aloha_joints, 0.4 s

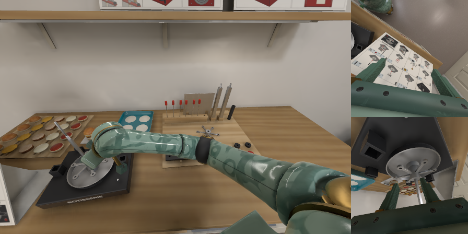R joints 60 1 -66 97 60 -93 60, 477 146 1039, 46 49 -74, -73 68 0, 50. L joints 124 63 -95 50 149 -151 48, 449 602 1245, 0 0 -100, -1 100 0, 110. Torso joints 381. Base. Head -23 39. Camera 130 -32 1430, 72 -30 -63, -38 -92 0
[2.158, 1.098, -1.664, 0.871, 2.594, -2.627, 0.843, 1.00, 1.049, 0.018, -1.144, 1.701, 1.042, -1.618, 1.040, 0.46, 0.381, 0.000, 0.000, 0.000, -0.394, 0.677]

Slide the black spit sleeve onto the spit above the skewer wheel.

[2.157, 1.098, -1.663, 0.871, 2.593, -2.627, 0.842, 1.00, 0.983, 0.264, -1.080, 1.936, 1.076, -1.700, 1.136, 0.46, 0.381, 0.000, 0.000, 0.000, -0.393, 0.677]
